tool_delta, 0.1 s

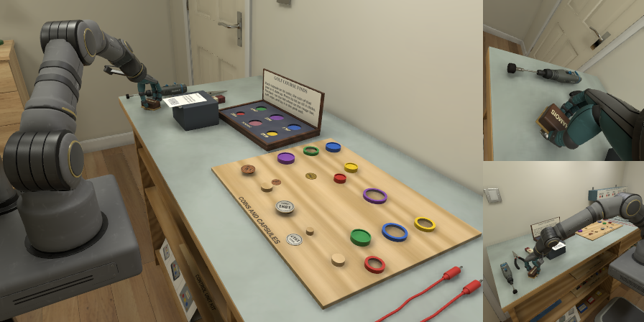R -307 436 1154, 1 100 0, 53 0 85, 29, tips 13 17 104, 18 59 106, 3 59 105. Base. Camera 456, 0 50 87, 100 0 0

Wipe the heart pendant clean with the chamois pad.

R500488501500500500485t501517496i499489497m500493498 B500500500
